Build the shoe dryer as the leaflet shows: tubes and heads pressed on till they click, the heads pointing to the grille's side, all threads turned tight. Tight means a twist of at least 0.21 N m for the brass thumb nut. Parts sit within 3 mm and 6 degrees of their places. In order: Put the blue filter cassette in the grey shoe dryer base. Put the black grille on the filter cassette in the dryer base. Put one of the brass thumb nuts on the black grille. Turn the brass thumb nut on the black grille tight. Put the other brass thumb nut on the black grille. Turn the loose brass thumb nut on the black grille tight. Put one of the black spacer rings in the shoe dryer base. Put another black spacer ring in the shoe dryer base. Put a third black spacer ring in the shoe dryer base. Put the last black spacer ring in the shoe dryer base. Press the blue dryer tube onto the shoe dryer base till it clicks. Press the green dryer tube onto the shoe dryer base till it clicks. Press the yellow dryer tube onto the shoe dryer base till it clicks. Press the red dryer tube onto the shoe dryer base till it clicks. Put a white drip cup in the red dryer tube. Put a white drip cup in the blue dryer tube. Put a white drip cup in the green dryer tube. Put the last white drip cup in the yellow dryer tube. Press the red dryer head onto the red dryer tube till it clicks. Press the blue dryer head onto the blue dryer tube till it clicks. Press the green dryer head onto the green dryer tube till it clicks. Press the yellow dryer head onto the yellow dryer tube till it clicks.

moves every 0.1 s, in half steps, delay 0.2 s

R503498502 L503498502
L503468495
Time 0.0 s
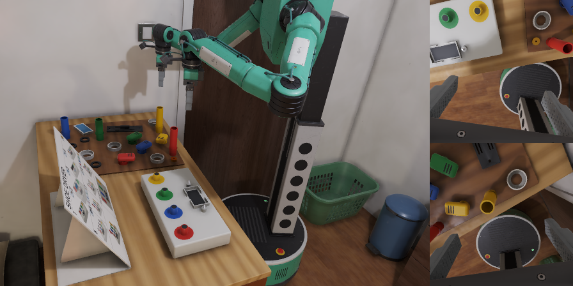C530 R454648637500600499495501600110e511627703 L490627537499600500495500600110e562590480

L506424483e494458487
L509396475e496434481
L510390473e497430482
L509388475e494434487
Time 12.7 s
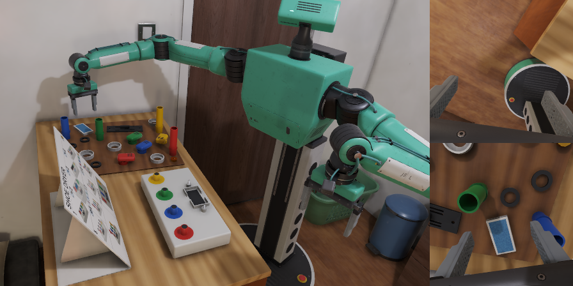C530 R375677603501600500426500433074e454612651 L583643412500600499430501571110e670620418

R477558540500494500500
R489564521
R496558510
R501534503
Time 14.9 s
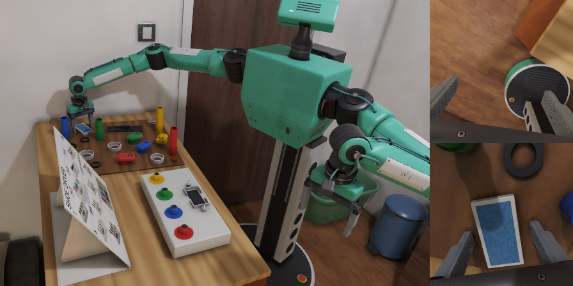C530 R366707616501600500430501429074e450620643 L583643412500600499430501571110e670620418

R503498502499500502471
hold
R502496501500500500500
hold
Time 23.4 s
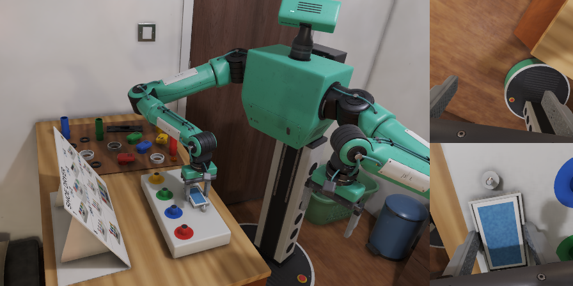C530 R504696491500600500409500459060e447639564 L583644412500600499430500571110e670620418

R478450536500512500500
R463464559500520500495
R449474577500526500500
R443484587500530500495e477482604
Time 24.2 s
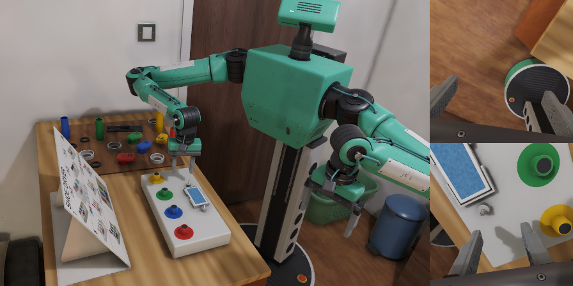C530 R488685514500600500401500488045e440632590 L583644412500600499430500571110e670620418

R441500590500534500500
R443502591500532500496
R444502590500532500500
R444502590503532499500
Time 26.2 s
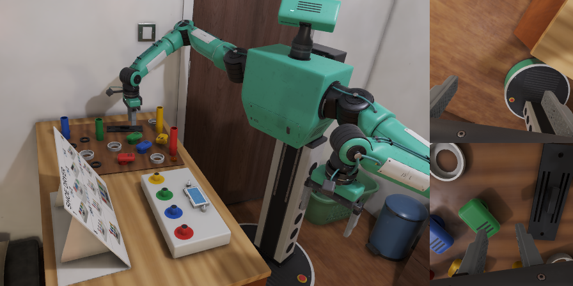C530 R423690611500600500457500590036e478598676 L583644412500600499430501571110e670620418

R458510563502524501500e502504501
R470510547502516501500e498504499
R486506526501508503500e497502498
Re498502499
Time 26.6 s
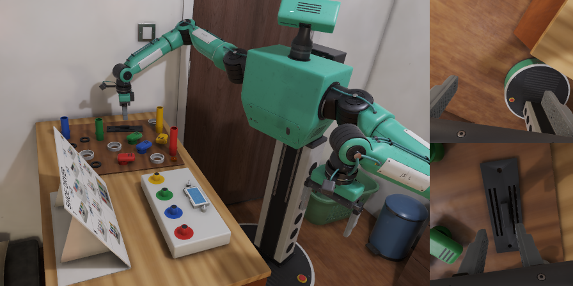C530 R412692627501600500475500597036e480597677 L583644412500600499430501571110e669621418

hold
R503498499500500500500
hold
R501504498
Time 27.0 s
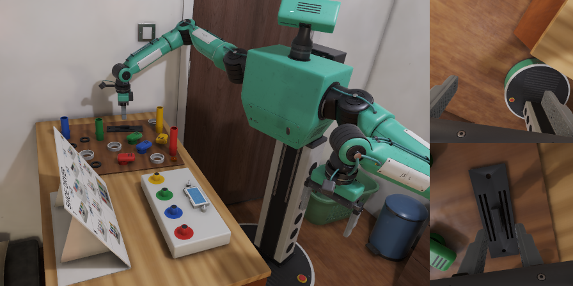C530 R411693629500600500478500597036e480598678 L583644412500600499430501571110e669620418

R504530493
R506556490
R504556493500502500500
R501542498
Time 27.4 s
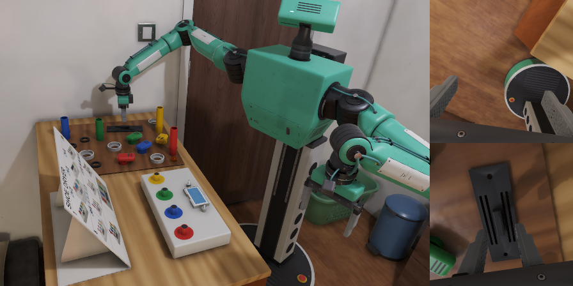C530 R412698628500600500478500597036e479598677 L583643412500600499430501571110e669620418

R502524501
R504508500
R503500499
hold
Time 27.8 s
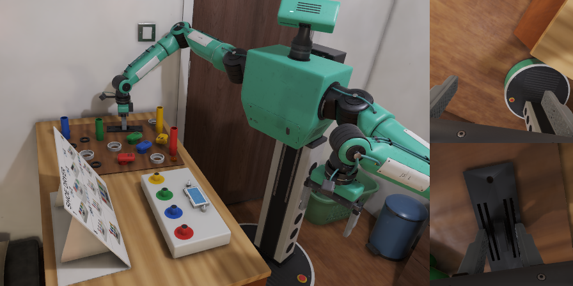C530 R412706628500600500479500598036e475601674 L583643412500600499430501571110e669620418

R502498501500500500464
hold
R502498501
hold
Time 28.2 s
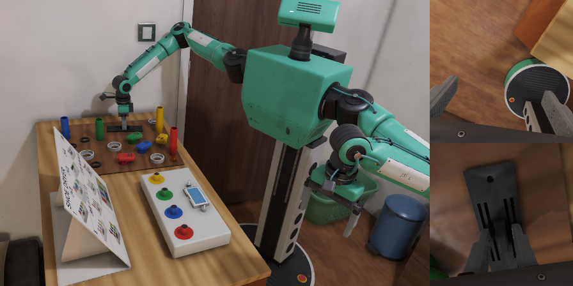C530 R412706628500600500479500598017e475601674 L583644412500600499430501571110e669620418

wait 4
R504498498
hold
hold
hold
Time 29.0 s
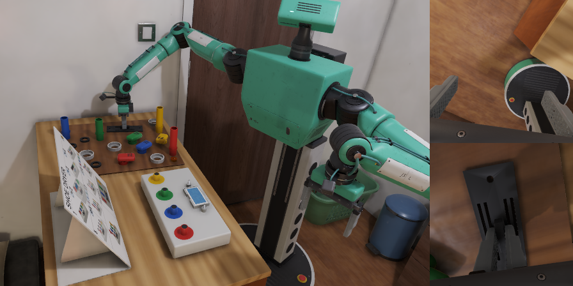C530 R412706628500600500479500598011e475601674 L583644412500600499430501571110e669620418

R507474488500496500500
R513450472500490500500
R524438451500482500500
R532440430500476500500
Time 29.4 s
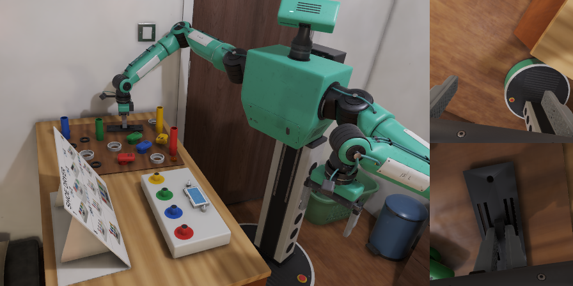C530 R413703625500600500476500597011e475600674 L583643412500600499430501571110e669620418

R537454419500474500500
R540472414500472500500
R544484412500470500500
R547488409498468499500
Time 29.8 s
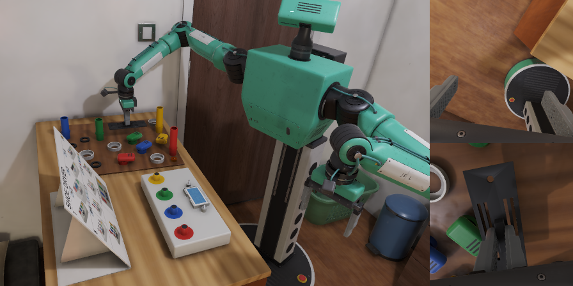C530 R419692610500600501460499591011e476600674 L583644412500600499430501571110e669620418

R550488409498468499500
R550488409500468500500
R552488410500468500500
R552488413498468499500
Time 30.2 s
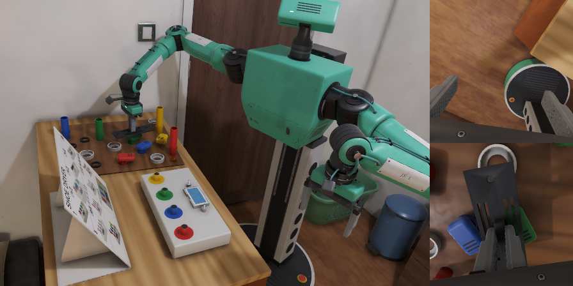C530 R430689589500600500439500579011e469604669 L583644412500600499430501571110e669620418

R554488411498468499500e454530450
R555486412500468500500e449528438
R555486412499466502500
R557488413498466499500
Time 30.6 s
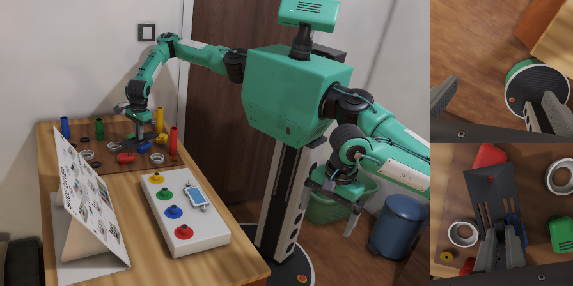C530 R441687569500600500421500562011e460611660 L583643412500600499430501571110e669620418

R560488415498468499500
R559488417500468500500
R561488418500468500500
R561488418498468499500
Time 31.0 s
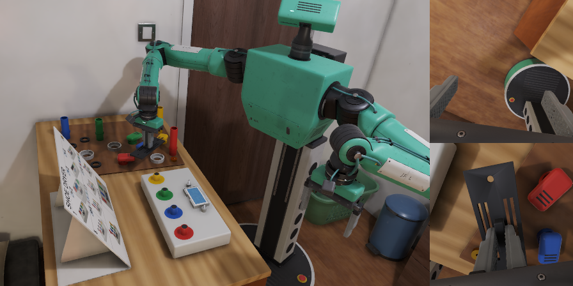C530 R453685550500600500408500540011e450617645 L583644412500600499430501571110e670620418

R564490417498468499500e468522397
R564494420500468500500
R566494421500468500500
R566494421498468499500
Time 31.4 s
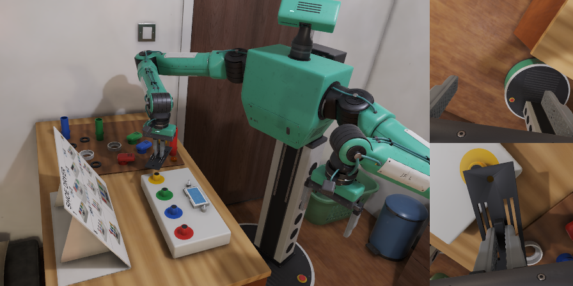C530 R467683531500600500401500517011e442624624 L583644412500600499430501571110e670620418

R568494422498468499500
R568494425499468502500
R571494424499468502500e507510384
R570496426498470499500e514506388
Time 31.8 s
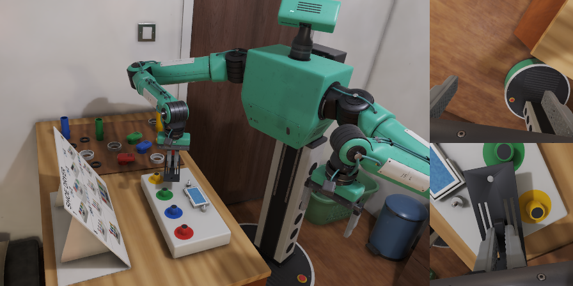C530 R482682514500600501400500492011e439629599 L583644412500600499430501571110e670620418

R570498430498470499500
R566500435498472499500
R554508449498476499500
R537516467500484500500
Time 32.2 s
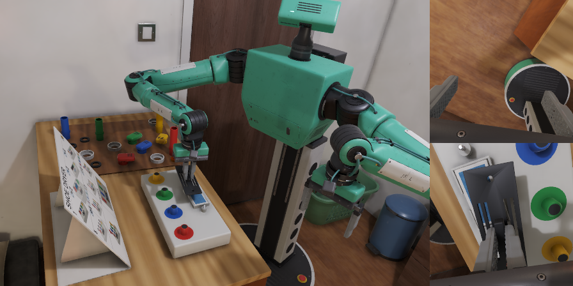C530 R497682497500600500405500469011e442631574 L583644412500600499430501571110e670620418

R518512486500492500500
hold
hold
hold
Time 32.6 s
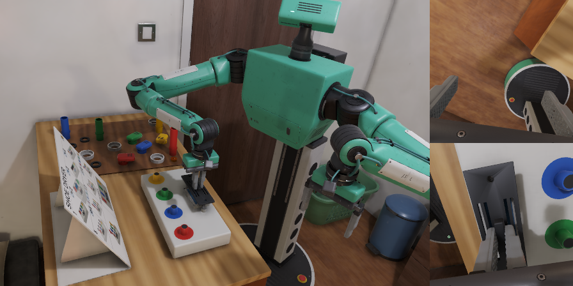C530 R504684490500600501409500459011e446633562 L583644412500600499430500571110e670620418

hold
hold
hold
R500498504
hold
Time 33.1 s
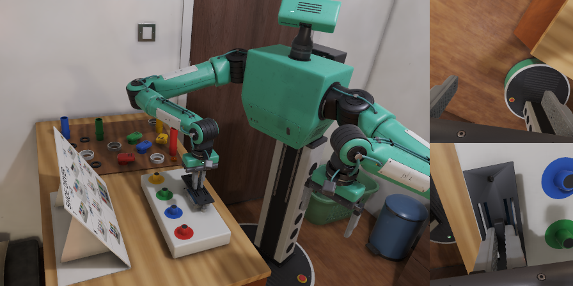C530 R504684490500600500409500459011e446633562 L583644412500600499430500571110e670620418

hold
hold
R499502502
R499506502
R499508502
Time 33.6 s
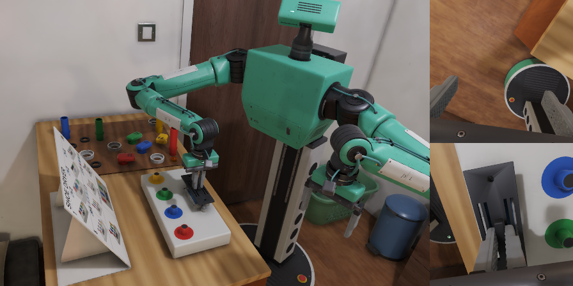C530 R504684491500600500409500459011e446633563 L583644412500600499430500571110e670620418

R501510503
R501512503
R501512503
R501508503
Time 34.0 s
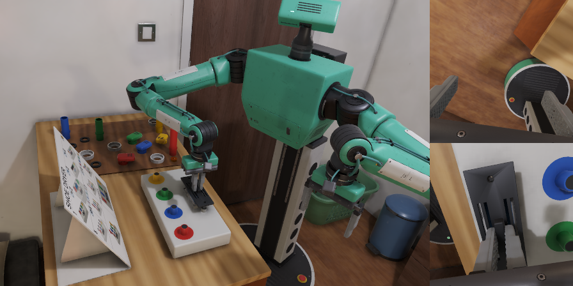C530 R504686490500600500409500459011e446634563 L583644412500600499430500571110e670620418

hold
hold
hold
R501504503
R501510503
